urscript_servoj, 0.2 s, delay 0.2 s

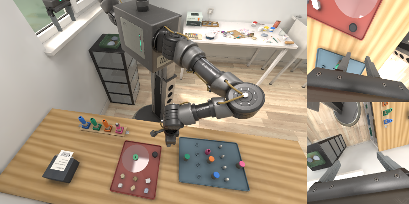R joints 158 25 -121 116 -74 54 -139, 390 -228 1351, 1 -9 -100, 79 61 -5, 110. L joints 95 86 -124 131 -66 -18 -86, 271 478 919, 0 0 -100, -60 -80 0, 43. Torso joints 825. Base. Camera 522 675 1646, -39 -50 -78, -78 63 -2
servoj([2.7585, 0.4437, -2.1069, 2.0289, -1.2991, 0.9413, -2.4181]) # right
rq_move(0) # right
servoj([1.6554, 1.4983, -2.1669, 2.2802, -1.1590, -0.3203, -1.5081]) # left
rq_move(155) # left
set_torso([0.825])
set_base([0.000, 0.000, 0.0000])

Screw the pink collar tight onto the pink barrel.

servoj([1.6144, 1.8057, -2.1352, 2.2329, -1.1511, -0.3168, -1.5480]) # left
set_base([0.000, 0.000, 0.0004])
